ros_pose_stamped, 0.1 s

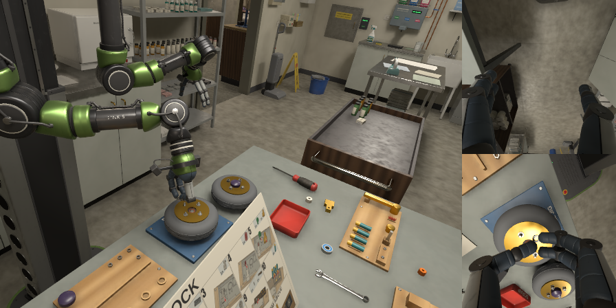R 464 57 109, -5 3 -100, -88 48 6, 1, tips 0 -11 128, 12 8 131, -12 5 129. L 167 551 193, 4 13 -99, -98 17 -1, 126, tips 0 75 145, 12 -74 147, -12 -74 147. Base. Camera 837 -486 648, -35 79 -50, 88 46 12
right_pose: {position: {x: 0.4637, y: 0.0570, z: 0.1091}, orientation: {x: 0.509, y: -0.860, z: -0.026, w: 0.017}}
right_gripper: {position: 0.0007}
right_thumb: {thumb_x: 0.0000, thumb_y: -0.0112, thumb_z: 0.1275}
right_index: {index_x: 0.0115, index_y: 0.0079, index_z: 0.1312}
right_middle: {middle_x: -0.0115, middle_y: 0.0054, middle_z: 0.1292}
left_pose: {position: {x: 0.1668, y: 0.5510, z: 0.1929}, orientation: {x: -0.642, y: 0.764, z: 0.039, w: 0.056}}
left_gripper: {position: 0.1261}
left_thumb: {thumb_x: 0.0000, thumb_y: 0.0752, thumb_z: 0.1454}
left_index: {index_x: 0.0115, index_y: -0.0741, index_z: 0.1465}
left_middle: {middle_x: -0.0115, middle_y: -0.0741, middle_z: 0.1465}
base: {forward: 0.0000, left: 0.0000, turn_left: 0.000}

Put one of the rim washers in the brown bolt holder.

right_pose: {position: {x: 0.4501, y: -0.0062, z: 0.1075}, orientation: {x: 0.417, y: -0.909, z: -0.018, w: 0.014}}
right_gripper: {position: 0.0000}
right_thumb: {thumb_x: 0.0000, thumb_y: -0.0098, thumb_z: 0.1267}
right_index: {index_x: 0.0115, index_y: 0.0057, index_z: 0.1303}
right_middle: {middle_x: -0.0115, middle_y: 0.0053, middle_z: 0.1292}
left_pose: {position: {x: 0.1666, y: 0.5505, z: 0.1931}, orientation: {x: -0.642, y: 0.764, z: 0.039, w: 0.057}}
base: {forward: -0.0002, left: -0.0001, turn_left: 0.000}
